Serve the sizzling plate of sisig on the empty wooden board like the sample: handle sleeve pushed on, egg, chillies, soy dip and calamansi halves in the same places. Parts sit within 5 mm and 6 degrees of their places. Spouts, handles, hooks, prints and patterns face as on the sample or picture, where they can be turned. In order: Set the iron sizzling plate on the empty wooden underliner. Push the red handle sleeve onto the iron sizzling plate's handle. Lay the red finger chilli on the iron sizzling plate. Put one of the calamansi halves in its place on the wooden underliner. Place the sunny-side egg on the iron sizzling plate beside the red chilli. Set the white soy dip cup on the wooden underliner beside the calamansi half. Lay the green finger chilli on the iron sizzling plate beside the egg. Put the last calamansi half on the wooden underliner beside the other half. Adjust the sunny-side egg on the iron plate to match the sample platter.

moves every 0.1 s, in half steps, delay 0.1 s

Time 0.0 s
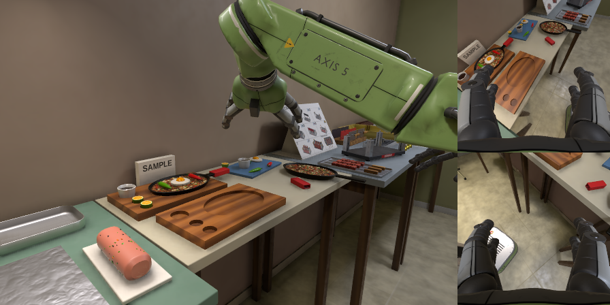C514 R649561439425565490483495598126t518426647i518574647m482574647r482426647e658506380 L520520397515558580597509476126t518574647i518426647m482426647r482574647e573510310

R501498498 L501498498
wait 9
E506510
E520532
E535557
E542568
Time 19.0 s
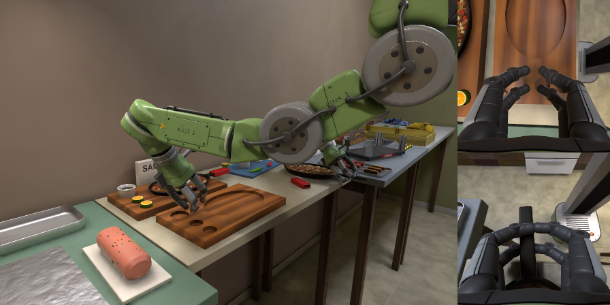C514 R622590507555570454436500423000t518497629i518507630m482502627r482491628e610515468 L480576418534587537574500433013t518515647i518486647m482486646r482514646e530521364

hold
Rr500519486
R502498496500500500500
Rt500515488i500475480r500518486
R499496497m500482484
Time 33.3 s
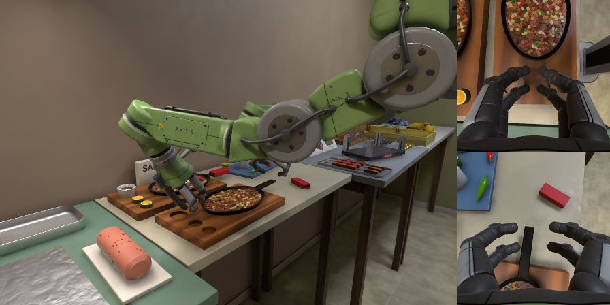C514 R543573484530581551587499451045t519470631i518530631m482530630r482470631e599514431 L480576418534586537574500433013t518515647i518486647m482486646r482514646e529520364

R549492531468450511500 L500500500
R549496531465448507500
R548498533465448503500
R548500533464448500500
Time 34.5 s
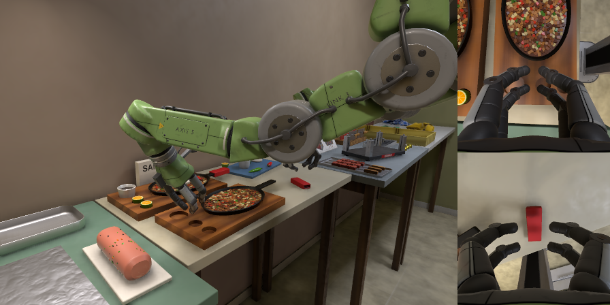C514 R569578501500600500593500537044t519470631i518530631m482530630r482470631e614511438 L479576418534587537574500433013t518515647i518486647m482486646r482514646e529520364

R501500498
R500500500500498500500
hold
R501500498500500500500
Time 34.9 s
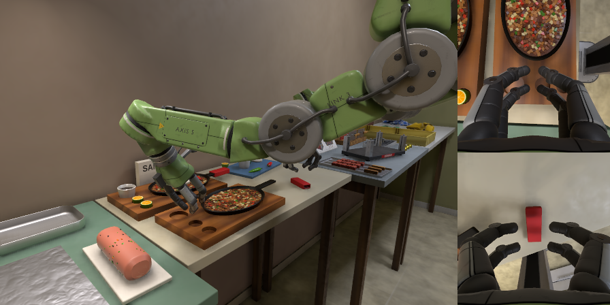C514 R569579501500600501593500537044t519470631i518530631m482530630r482470631e614512438 L480576418534587537574500433013t518515647i518486647m482486646r482514646e529520364

hold
R503512499
R503528499
R503542499498500499500
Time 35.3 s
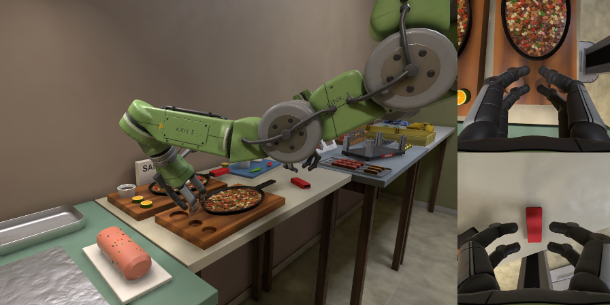C514 R569580501500600501593500537044t519470631i518530631m482530630r482470631e614512438 L480576418534587537574500433013t518515647i518486647m482486646r482514646e529520364

R502548501
R502542501
R503532499
R503520499
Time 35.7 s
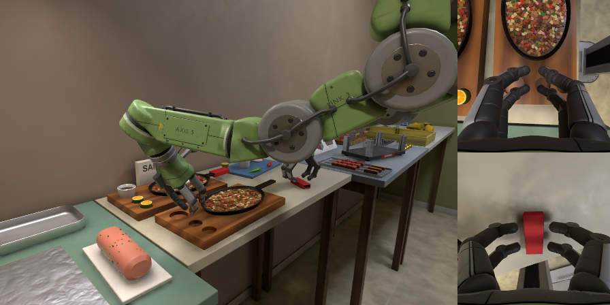C514 R569590501500600500593500537044t519470631i518530631m482530630r482470631e613515439 L480576418534587537574500433013t518515647i518486647m482486646r482514646e529520364

R501512498
R501508498
hold
hold
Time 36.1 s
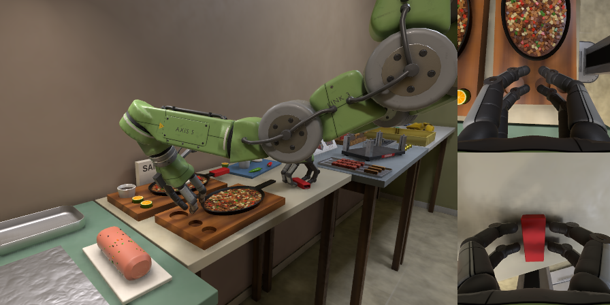C514 R569593501500600500593500537044t519470631i518530631m482530630r482470631e613516439 L480576418534587537574500433013t518515647i518486647m482486646r482514646e529520364

R503500499
hold
hold
R504502497
hold
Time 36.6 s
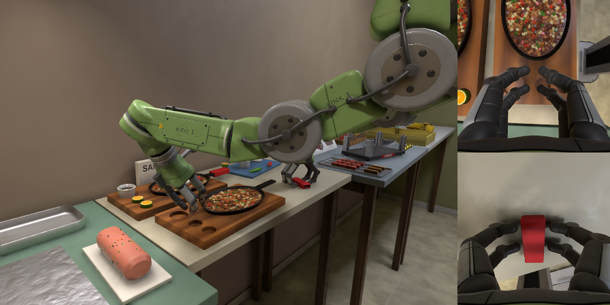C514 R570594501500600500593500538044t519470631i518530631m482530630r482470631e613517439 L480576418534587537574500433013t518515647i518486647m482486646r482514646e529520364

R503502499
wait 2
Rt500506500i500495500m500495500r500505500
R503500499
Ri500495500m500495500r500505500
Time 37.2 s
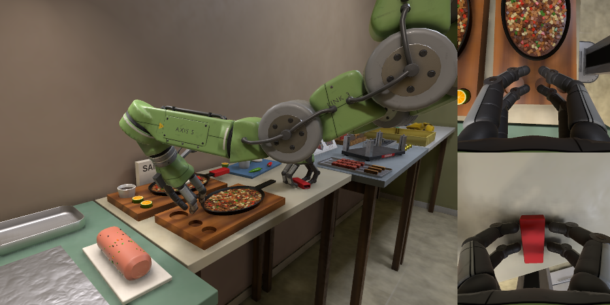C514 R570594501500600500593500537042t519471631i518529630m482529630r482471630e614517439 L480576418534587537574500433013t518515647i518486647m482486646r482514646e529520364

Rt500502500i500495500m500495500r500505500
Ri500495500m500495500r500505500
Rt500502500i500495500m500495500r500505500
Rt500498500i500499500m500499500r500501500
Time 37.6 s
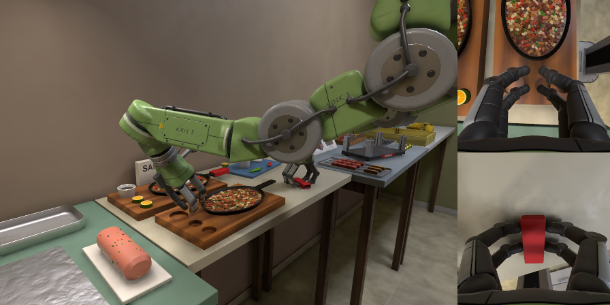C514 R570594501500600500593500537031t519476631i518523631m482523631r482477631e614517439 L480576418534587537574500433013t518515647i518486647m482486646r482514646e529520364

Rt500504497i500490495m500490495r500510495
Rt500512493i500480489m500480489r500520489
Rt500518491i500474484m500473483r500528483
R500494500i500476486m500475485r500527484
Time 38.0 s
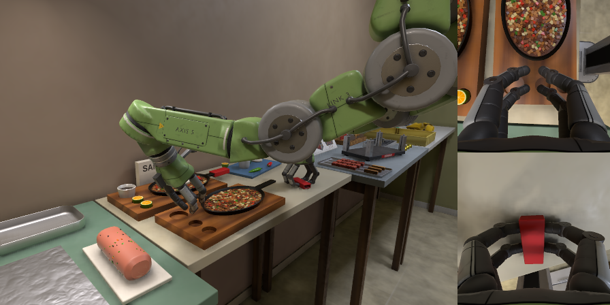C514 R570594501500600500593500537028t519477629i518520629m482521629r482477630e614517439 L480576418534587537574500433013t518515647i518486647m482486646r482514646e529520364

R501482498t500516492
R498468499500504500500i500475485
R490458502500514500500
R482460505500528500500
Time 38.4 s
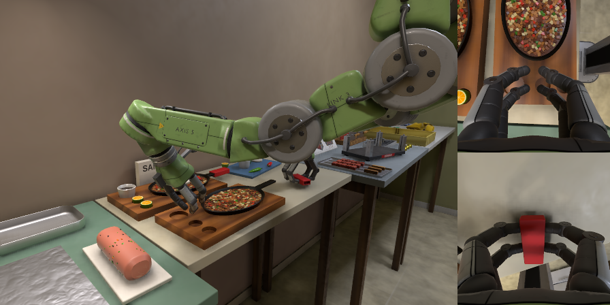C514 R569590501500600500594500535027t519477630i518521629m482521629r482478629e614516439 L480576418534587537574500433013t518515647i518486647m482486646r482514646e529520364

R476470508500544500500
R474486507500556500500
R472496506500562500500
R470500507500562500500 L505502503
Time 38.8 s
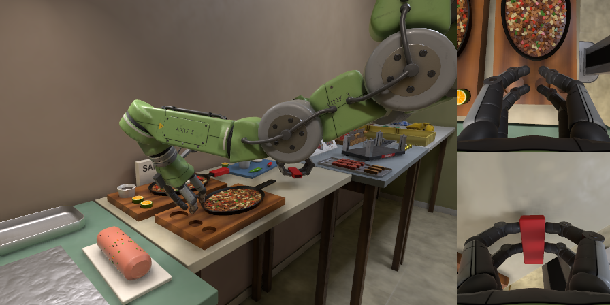C514 R565585503500600500600500507027t519477630i518521629m482521629r482478629e611515441 L480576418534587537574500433013t518515647i518486647m482486646r482514646e529520364

R470502507500562500500 L513506509500498500500
R475508506500562500500 L523512516
R480514504502560501500 L528514520500496500500
R482516496501552503500 L529516523
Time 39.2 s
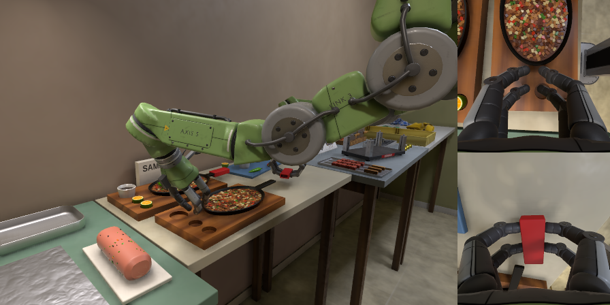C514 R558586505501600500592499461027t519477630i518521629m482521629r482478629e607516445 L482577420534587537575500433013t518515647i518486647m482486646r482514646e531521364

R481512484499540502500 L527514522
R482506478500524500500 L524512519500498500500
R486500482500510500500 L516508512
R493498488 L508504506
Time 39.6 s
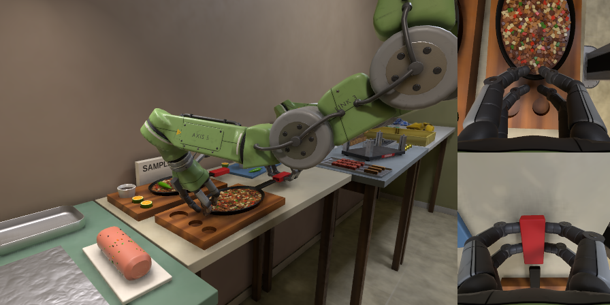C514 R554589502500600500577500436027t519477630i518521629m482521629r482478629e605518445 L487581425533587538576500435013t518515647i518486647m482486646r482514646e534522364

R495498491 L504500502
hold
L503498499
hold
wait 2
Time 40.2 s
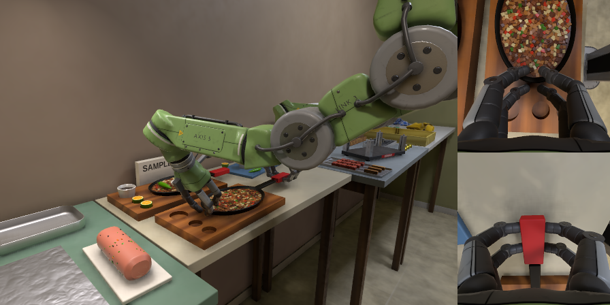C514 R553589501500600500576500435027t519477630i518521629m482521629r482478629e605518445 L488581426533587538576500435013t518515647i518486647m482486646r482514646e535523364

R496498494 L504500502
R493498488 L504500504
R492498485 L506498505
R492498485 L505498503
R489498486 L505498503
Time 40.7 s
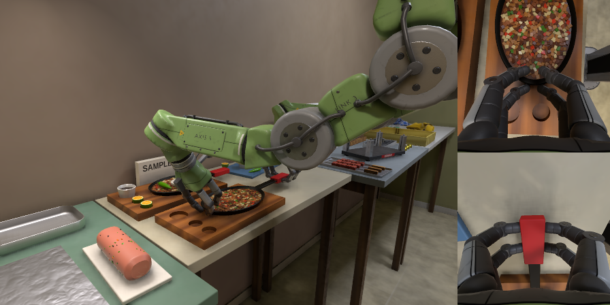C514 R551589499500600500576500435027t519477630i518521629m482521629r482478629e605518444 L489581427533587538576500435013t518515647i518486647m482486646r482514646e535523364

R489498486
R489498486
R488498483
R486498480
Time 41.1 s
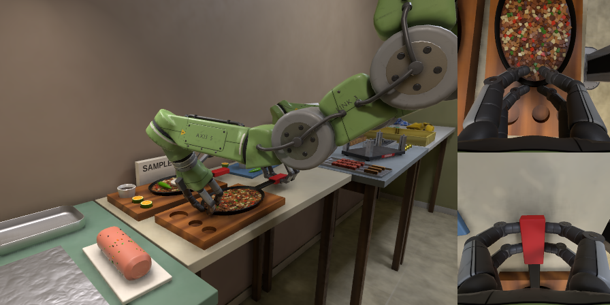C514 R550589497500600500576500435027t519477630i518521629m482521629r482478629e605519443 L489581427533587538576500435013t518515647i518486647m482486646r482514646e535523364

R486498480 Lr500501500
Lm500499500r500501501
hold
hold
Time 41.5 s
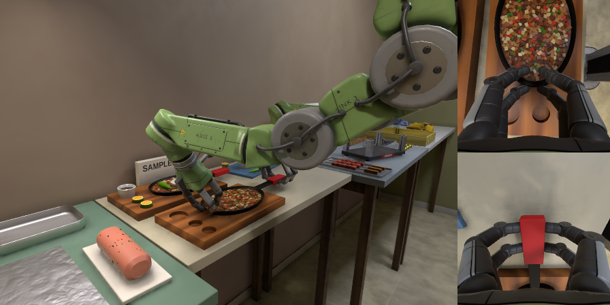C514 R547589494500600500576500435027t519477630i518521629m482521629r482478629e604519442 L489581427533587537576500435013t518515647i518486647m482486646r482514646e535523364

hold
R489498486
R481498475
R474498467 Lm500500501r500502501
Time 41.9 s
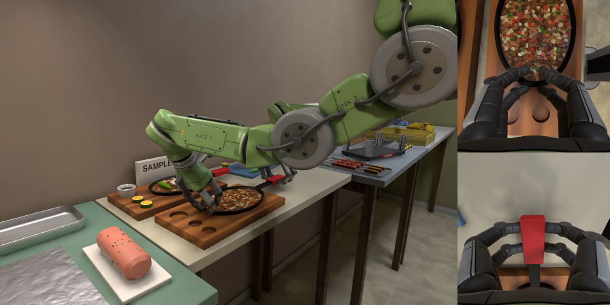C514 R546589493500600500576500435027t519477630i518521629m482521629r482478629e604519442 L489581427533587537576500435013t518515647i518486647m482485646r482514647e535523364

R471498463 Lr500502500
R471498463e488496492
R473498464e489494495
R476498468e489496495 Lr500502501
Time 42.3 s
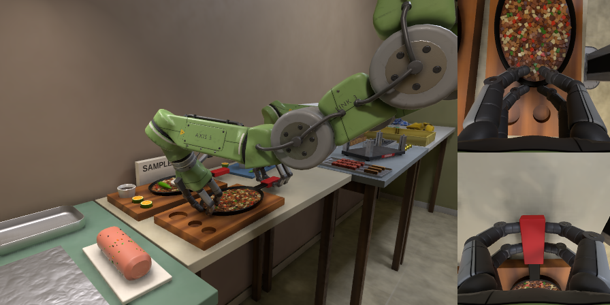C514 R541589487500600500576500435027t519477630i518521629m482521629r482478629e602519441 L489581427532587537576500435013t518515647i518486647m482486647r482514646e535523364

R480498472e491500496 Lr500502501
R483498476e491500496
R486498480e492498498 Lm500499500
hold
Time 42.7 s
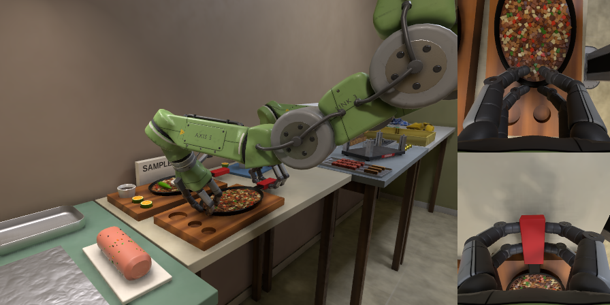C514 R537589483500600500576500435027t519477630i518521629m482521629r482478629e601518440 L489581427532587537576499435013t518515647i518486647m482486647r482514646e535522364

R493498488 L508500506503500499500
R497498492
R502498496
R503498499500500500500
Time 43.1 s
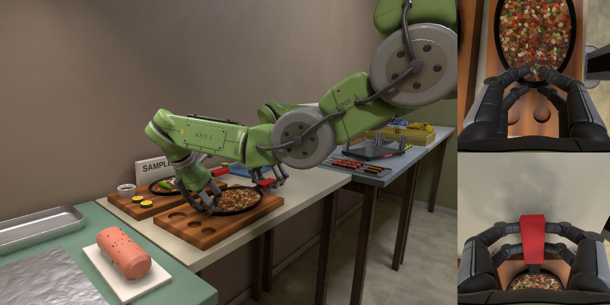C514 R537589483500600500576500435027t519477630i518521629m482521629r482478630e601518440 L489581427532587537576500435013t518515647i518486647m482486646r482514646e535522364

R502498501
R503498499
Lr500502501
hold
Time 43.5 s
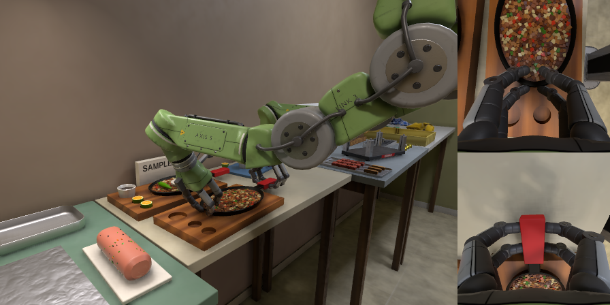C514 R538589483500600500576500435027t519477630i518521629m482521629r482478630e601518440 L489581427532587538576500435013t518515647i518486647m482486646r482515646e535522364

hold
hold
hold
hold
Lr500501502
hold
Lm500499500
hold
Lr500502500
hold
hold
hold
Lm500499501
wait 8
Lm500499500
Lm500499500
Lm500500499
Lm500499500
Lm500500501
Lm500500501
hold
hold
Lr500502500
hold
hold
Lm500499500r500502501
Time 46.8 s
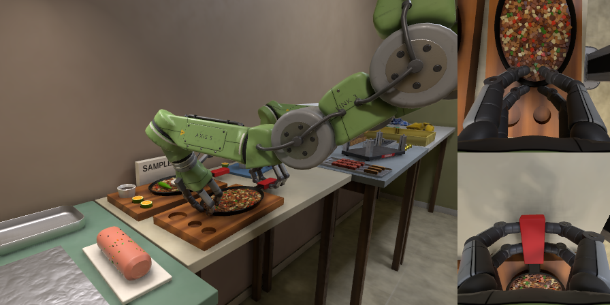C514 R538589483500600500576500435027t519477630i518521629m482521629r482478630e601518440 L489581427532587538576500435013t518515647i518486647m482485646r482514647e535522364

hold
hold
Lm500499500r500501501
hold
hold
hold
hold
hold
hold
hold
Lr500501501
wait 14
Lm500500501
hold
Rt499515492i500477486m500476486r500524486 Li500499500m500499501r500503501
R499488497t499507497i500488495m500488495r500512495 L503498499t500506500i500493500m500492500r500509500
R499472497t500499500i500499500m500499500r500501500 L500498496t500512500i500488500m500485500r500516500
R500446500499498502500i500501500m500501500r500499500 L495496491t500516500i500484500m500477499r500524499
R504426506496494504500t501498500i500502500m500501500 L493492488t500512500i500487500m500485499r500523499
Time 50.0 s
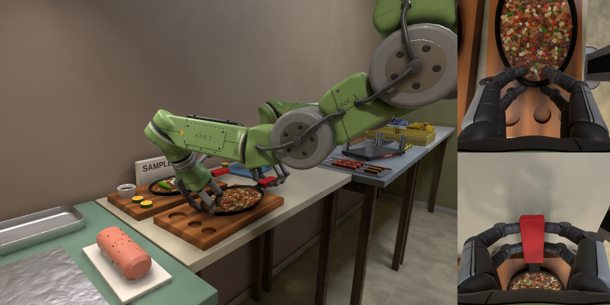C514 R538587483500600499576499435028t519477630i518521630m482521630r482477630e601518440 L489581427533587538576500435024t518521647i518480647m482479647r482520646e535522364

R513424520486482511500t500498499i500502499m500502499r500499499 L494480486m500494500r500509500
R523436534473470518500t500495500i500506500m500506500r500495500 L498466490r500498500
R528454547465464521500i500507500m500507500r500494500 L495456478m500502500
R530466557465464521500t499497501i500506501 L487452454500496500500
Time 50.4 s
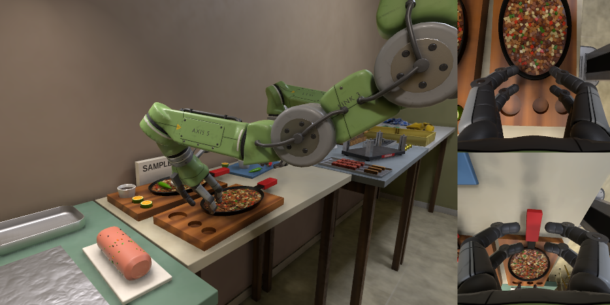C514 R540572486493599489584500445035t519473630i518524630m482524630r482475630e602512443 L487577424532587538576500435049t518532647i518468647m482466647r482538646e535521364

R530476557472472515500 L480458428500488500500r500498501
R529482550482482509500 L476464408500482500500
R522490533492490503500m500501500 L476472399498474499500r500499500
R513498513 L475478396498466499500e520498472
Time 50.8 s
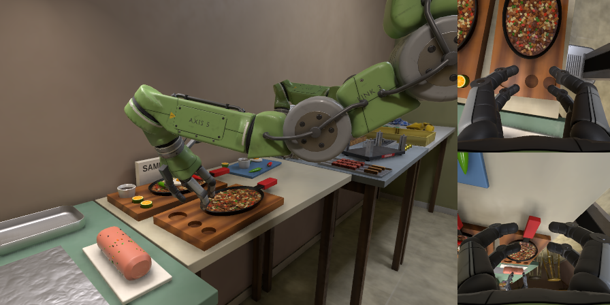C514 R545567498486593466593500463044t518470631i518530631m482529630r482471630e600505457 L483568411529587541581501441049t518533647i518467647m482467647r482534647e538518359

R505502503r500500501 L475482396500462500500e521502475
R502502501 L475486396500462500500e517500479
L473486396498462499500
L473488397498462499500
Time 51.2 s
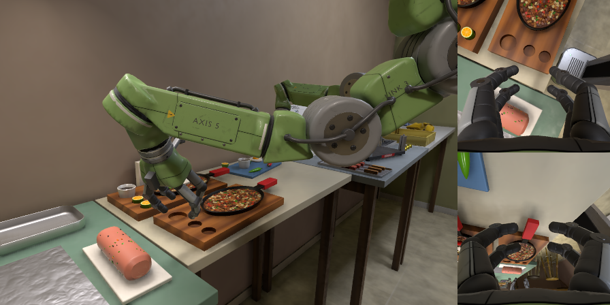C514 R547567500487593465594500465044t518470631i518530631m482530630r482470631e600504459 L476564386516586548595500468049t518533647i518467647m482467647r482533646e543518353

L474488398498462499500
L474486398498462499500
L475486396500460500500
L475486396500460500500
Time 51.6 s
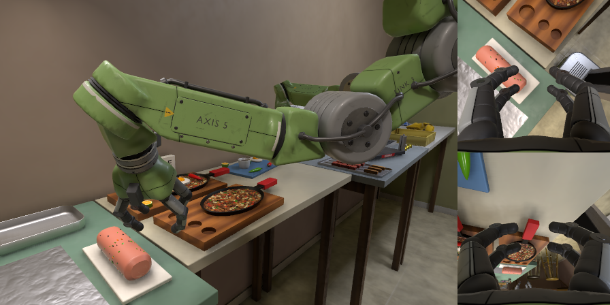C514 R547567500487593465594500465044t518470631i518530631m482530630r482470631e600504459 L471561368504586550600500492049t518533647i518467647m482467647r482533646e544516350

L474486398497462501500
L474488398497462501500
L474488400498466499500e477498473
L474486403498472499500e469496467
